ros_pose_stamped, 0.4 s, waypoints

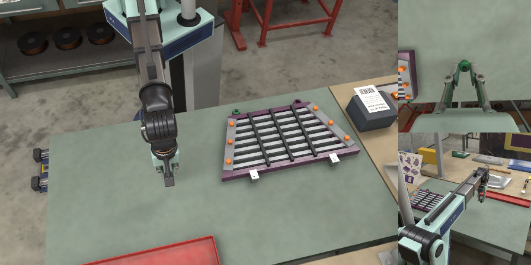R 367 591 103, 1 0 -100, 89 -45 1, 23. Base. Camera 583 1005 965, -36 -44 -82, -77 63 -1
pose: {position: {x: 0.3671, y: 0.5911, z: 0.1028}, orientation: {x: 0.851, y: 0.525, z: 0.005, w: 0.002}}
gripper: {position: 0.0225}
base: {forward: 0.0000, left: 0.0000, turn_left: 0.000}

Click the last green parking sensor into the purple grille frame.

pose: {position: {x: 0.1961, y: 0.5978, z: 0.1028}, orientation: {x: 0.851, y: 0.526, z: 0.003, w: 0.000}}
gripper: {position: 0.0000}
